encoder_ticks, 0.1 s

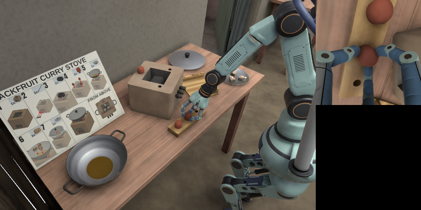R joints -16 9 130 28 9 15, 403 153 52, 33 22 -92, 86 -47 20, 32, tips 0 -25 146, 20 12 146, -21 12 146. Torso joints 191. Base. Camera 117 963 899, 37 -64 -68, -87 -50 0
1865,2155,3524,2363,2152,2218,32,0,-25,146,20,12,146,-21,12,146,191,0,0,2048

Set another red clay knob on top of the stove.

1864,2134,3521,2303,2174,2280,17,0,-18,144,11,7,142,-14,8,143,191,0,0,2048
